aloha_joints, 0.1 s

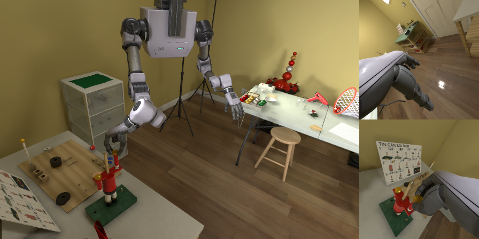R joints 36 3 64 -37 -111 117, 549 -412 313, 14 -12 -98, -58 -82 2, 19, tips 15 30 124, 22 63 125, 5 65 125, -12 42 56, -28 40 51. L joints -38 22 132 0 -52 15, 306 344 240, 10 12 -99, -99 6 -9, 96, tips 15 12 123, 26 -105 124, 5 -106 125, -16 -106 122, -40 -102 103. Torso joints 774. Base. Camera 1269 -478 898, -77 37 -51, 39 92 7
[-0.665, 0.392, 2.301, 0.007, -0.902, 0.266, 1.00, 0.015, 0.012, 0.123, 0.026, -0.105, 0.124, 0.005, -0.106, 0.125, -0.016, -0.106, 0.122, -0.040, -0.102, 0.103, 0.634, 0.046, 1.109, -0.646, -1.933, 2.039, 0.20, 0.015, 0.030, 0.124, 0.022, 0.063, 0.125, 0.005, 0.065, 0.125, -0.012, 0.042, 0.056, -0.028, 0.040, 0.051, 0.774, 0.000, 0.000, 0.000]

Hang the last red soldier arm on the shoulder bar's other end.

[-0.665, 0.391, 2.301, 0.008, -0.903, 0.266, 1.00, 0.015, 0.012, 0.123, 0.026, -0.105, 0.124, 0.005, -0.106, 0.125, -0.016, -0.106, 0.122, -0.040, -0.102, 0.103, 0.629, 0.046, 1.099, -0.643, -1.921, 2.048, 0.04, 0.017, 0.049, 0.118, 0.021, 0.053, 0.122, 0.005, 0.056, 0.122, -0.012, 0.042, 0.057, -0.027, 0.039, 0.052, 0.774, 0.000, 0.000, 0.000]
